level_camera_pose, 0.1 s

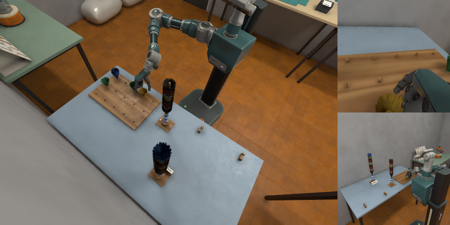R -116 845 642, 14 89 -44, -95 -1 -32, 44, tips 15 6 125, 15 87 125, 6 43 74, -10 40 66, -21 39 59. Base. Camera 898, 6 87 49, 100 -6 0
R471711411514589456405499468044t500500500i500500500m500500500r500500500l500500500 B500500500

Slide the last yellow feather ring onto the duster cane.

R471711411514589457405499468035t500507500i500493501m500500499
